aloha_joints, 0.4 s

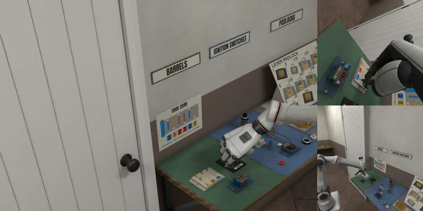R joints 1 -1 116 36 67 -154, 568 148 91, 47 10 -88, -14 99 4, 0, tips 21 56 176, 23 75 178, 9 62 97, -14 59 86, -31 57 78. Torso joints 338. Base. Camera -526 939 1144, 79 -36 -49, -45 -89 -8
[0.017, -0.014, 2.017, 0.620, 1.173, -2.693, 0.00, 0.021, 0.056, 0.176, 0.023, 0.075, 0.178, 0.009, 0.062, 0.097, -0.014, 0.059, 0.086, -0.031, 0.057, 0.078, 0.338, 0.000, 0.000, 0.000]

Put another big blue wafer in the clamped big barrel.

[0.091, -0.117, 2.126, 0.581, 1.241, -2.754, 0.00, 0.021, 0.059, 0.175, 0.024, 0.072, 0.177, 0.009, 0.062, 0.095, -0.014, 0.059, 0.085, -0.030, 0.057, 0.077, 0.338, 0.000, 0.000, 0.000]
